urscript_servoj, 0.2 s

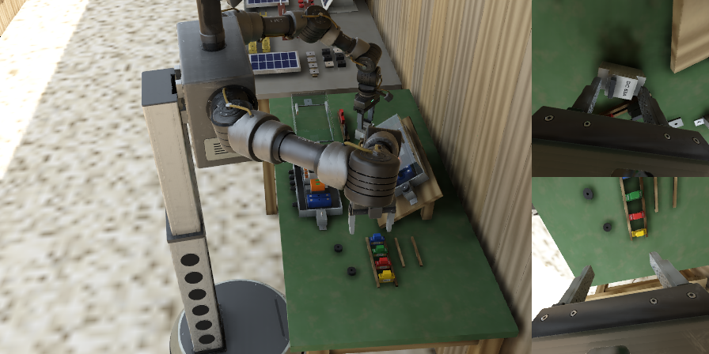R joints 101 54 -118 128 -71 -6 -102, 397 -350 227, 0 0 -100, 99 -12 0, 89. L joints 79 26 -122 54 -54 12 -106, 611 355 65, 0 0 -100, -77 -63 0, 59. Torso joints 922. Base. Camera -2 -1370 1329, 9 76 -65, 98 -17 -5
servoj([1.7712, 0.9505, -2.0621, 2.2316, -1.2389, -0.1051, -1.7828]) # right
rq_move(48) # right
servoj([1.3824, 0.4490, -2.1208, 0.9342, -0.9491, 0.2138, -1.8538]) # left
rq_move(117) # left
set_torso([0.922])
set_base([0.000, 0.000, 0.0000])

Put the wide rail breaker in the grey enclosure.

servoj([1.7709, 0.9509, -2.0622, 2.2313, -1.2385, -0.1053, -1.7836]) # right
servoj([1.3572, 0.4295, -2.1279, 0.8899, -0.9327, 0.2265, -1.8649]) # left
rq_move(210) # left
set_base([0.000, 0.000, -0.0005])
